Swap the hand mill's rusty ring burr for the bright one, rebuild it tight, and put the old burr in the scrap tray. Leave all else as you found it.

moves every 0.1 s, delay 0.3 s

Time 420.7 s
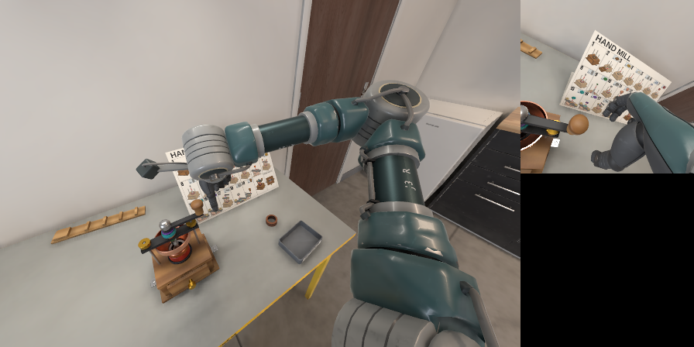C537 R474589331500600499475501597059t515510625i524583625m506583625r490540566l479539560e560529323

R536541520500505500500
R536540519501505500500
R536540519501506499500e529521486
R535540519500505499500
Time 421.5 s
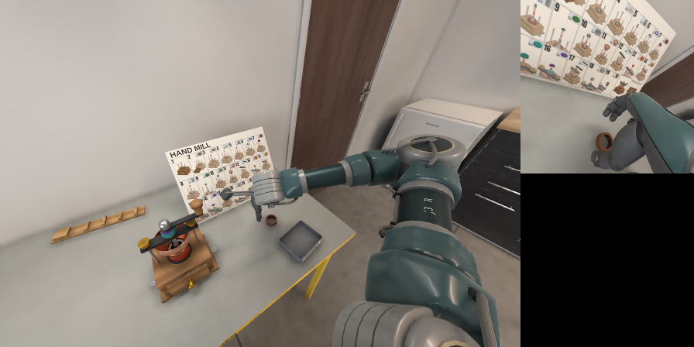C537 R503622347500600499489501599059t515510625i524583625m506583625r490540566l479539560e585551316

R513514506500502500500
hold
hold
hold
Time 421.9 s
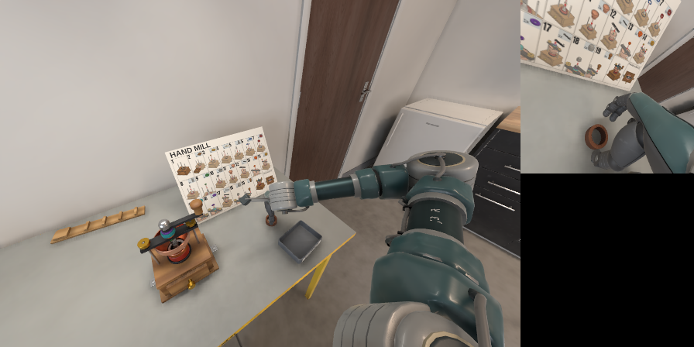C537 R513633352500600499494501600059t515510625i524583625m506583625r490540566l479539560e591557311

hold
hold
R500499500
R499498500
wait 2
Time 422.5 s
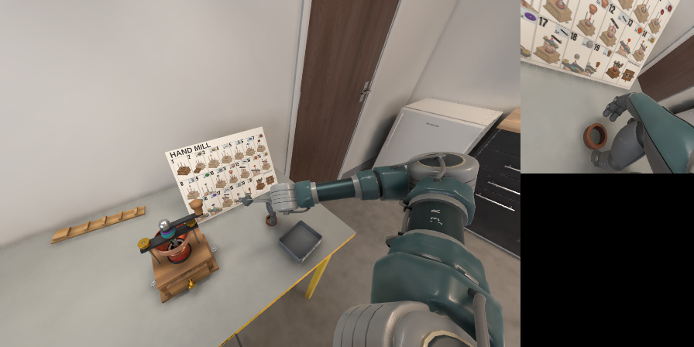C537 R514635353500600499494501600059t515510625i524583625m506583625r490540566l479539560e592557311

hold
R501509499e501506500
R502519499
R502523499
R501518499
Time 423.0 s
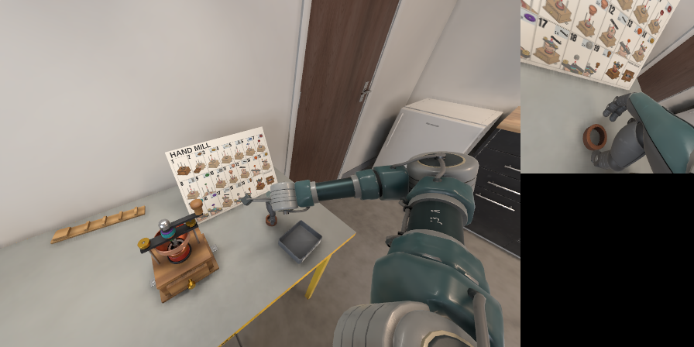C537 R514635354500600499494501600059t515510625i524583625m506583625r490540566l479539560e592557311

R500511498
hold
hold
hold
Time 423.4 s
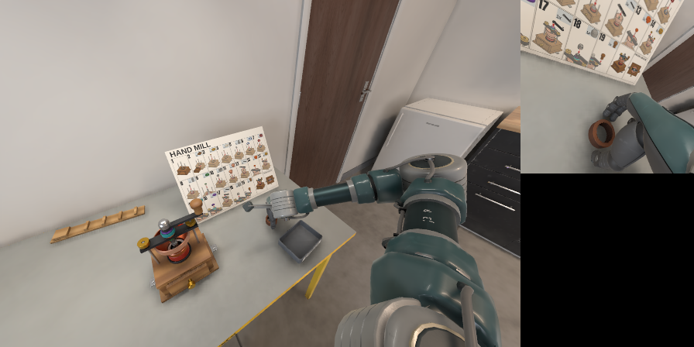C537 R515643353500600499494501600059t515510625i524583625m506583625r490540566l479539560e591559312

Rt500505500i500494500m500494500
Rt500511500i500488500m500489500
Rt500503500i500497500m500496500
Rt501505499i500498500m500498499l500500499
Rt501510499i499496500m500496499r500500497l500500498
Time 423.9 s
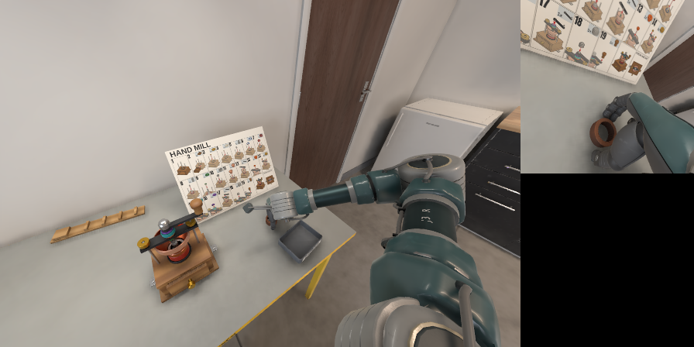C537 R515643353500600499494501600053t515512625i524580625m506580625r490540566l479539560e590559312

Rt501516497i499491499m500492498l501500497
hold
Rt501514498i500492499m500492499r500500497l501501497
R500493499
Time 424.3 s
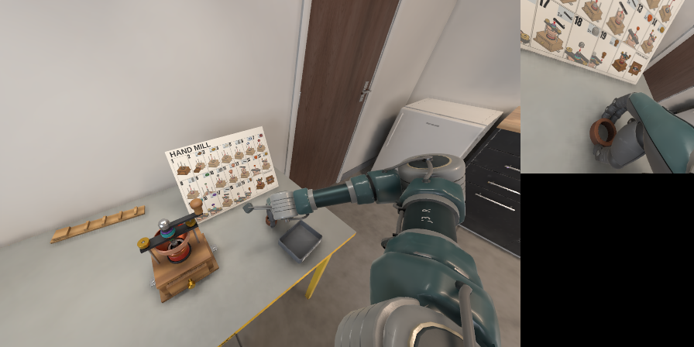C537 R515643353500600499494501600042t515519624i524575625m506575625r490540565l479539559e590559312

R500483499r500500497l500500498
R504476495500505500500t501514497m500493498r499500497l500500498
R511475488500513500500
R520478479500523500500r500501497l500501498
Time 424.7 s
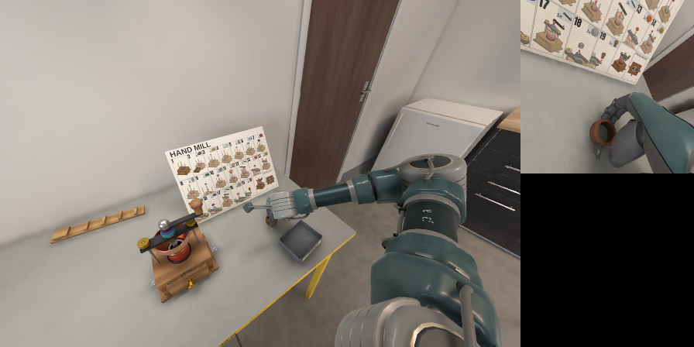C537 R515642353500600499494501600039t515520624i524573626m506574625r491540561l479540555e591559312

R528483472500531500500
R533489467500536500500
R534495465500538499500r499501499l500501499
R532498468500535499500
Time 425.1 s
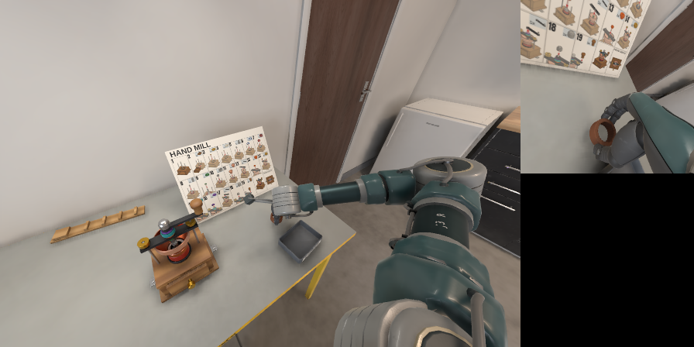C537 R520632348499600499516501599039t515520624i524573626m506574625r490541558l479540553e594559309

R527500472500531499500
R522500478499525500500r500502499
R516500483499518500500
R510500489500511500500
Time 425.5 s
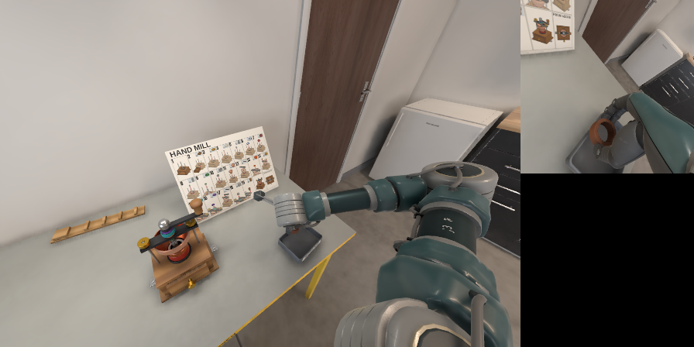C537 R534630335500600500561500579039t515520624i524573626m506574625r490542557l478541551e597560306

R504500494500505499500
hold
hold
hold
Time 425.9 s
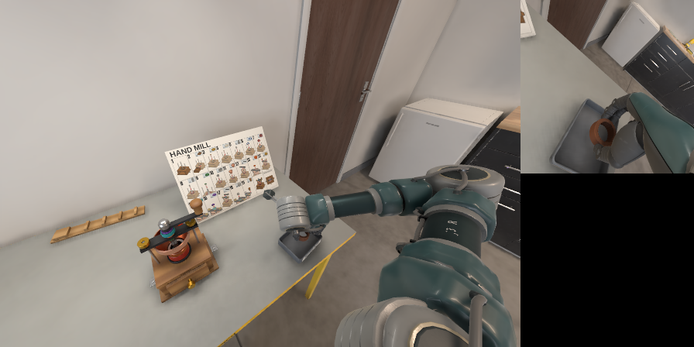C537 R539630330499600500577501563039t515520624i524573626m506574625r490543556l478541551e598560305

hold
R499508501
R499517502
R499521501
R500519500
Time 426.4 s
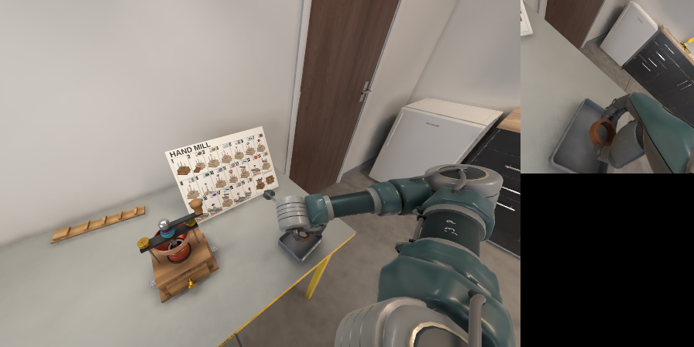C537 R540631330500600499578500563039t515520624i524573626m506574625r490543556l478541551e598560305

R500517499
R500515499
R499509499
R499503499
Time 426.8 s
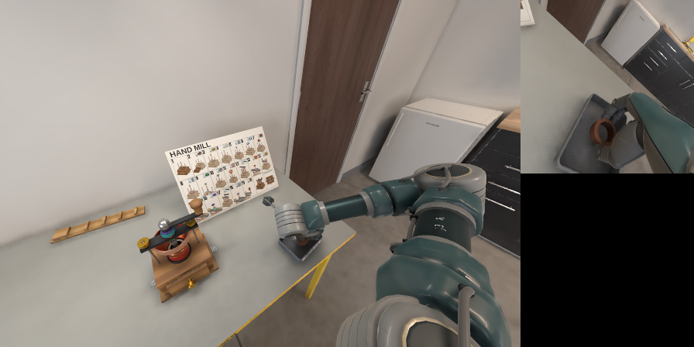C537 R539639330500600499578500563039t515520624i524573626m506574625r490543556l478541551e596561307

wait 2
Rt501507499i499497499m500496499
Rt500501500i500500501m500500501
Rt500499500i500501500m500501500
Rt500499500i500502500m500502500
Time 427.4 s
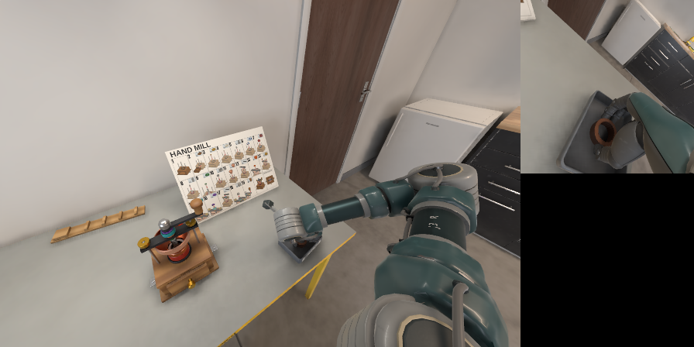C537 R539642331500600499578500563039t515520624i524573626m506574625r490543556l478541551e595562309

Rt500498500i500502500m500502500
Rt500497500i500503500m500503500
Rt500495500i500505500m500504500r500498503l500499502
Rt500497500i500505500r500499503l501498505
R500499499m500502500r500498506l500499504
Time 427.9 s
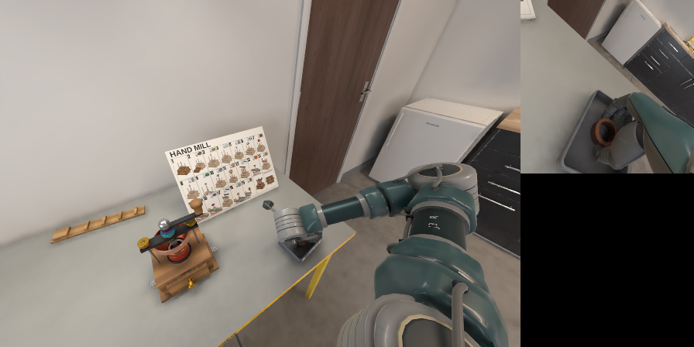C537 R539642331500600499578501563043t515517624i524575626m506576625r490543556l478541551e594562309

Ri500501500m500501500
Rl500500502
R500498499r500500502
R500491499r500500502e503496497
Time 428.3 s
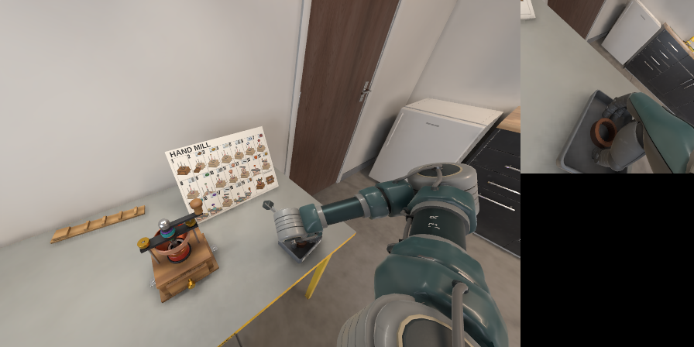C537 R539642330500600499578500563051t515514624i524581626m506580625r490542560l478540555e595562309

R499480498r500500502l501500502
R497469498r500500502
R495462497
R489456496r500499501l500500501
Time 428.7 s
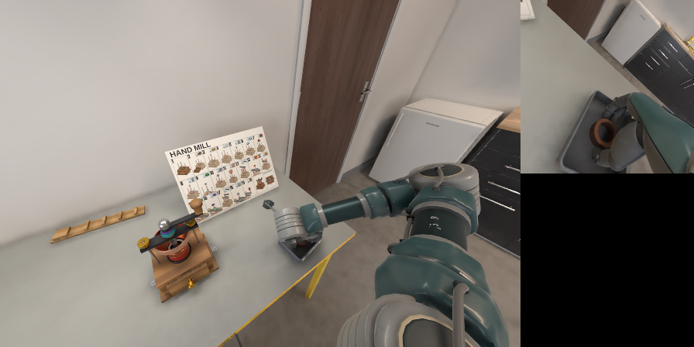C537 R540641330500600499578500563052t515514624i524581626m506580625r490541563l478540557e595562308

R483453494r500499501l500499501
R479453494
R478456494500500500500e486482513
R481463494e486479512
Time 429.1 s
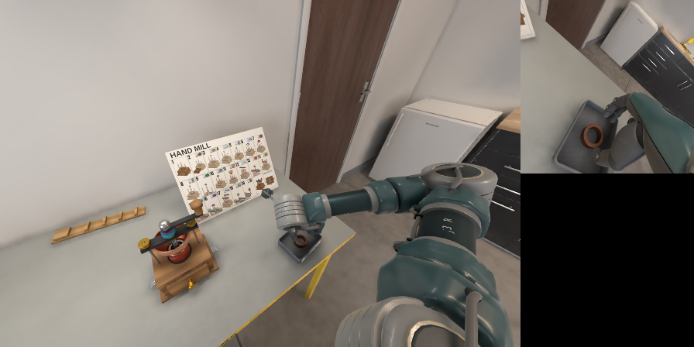C537 R538630330500600499578500563052t515514624i524581626m506580625r490541565l479540559e597560306

R486472495e488478508
R492483496e495483503
R497492498
hold
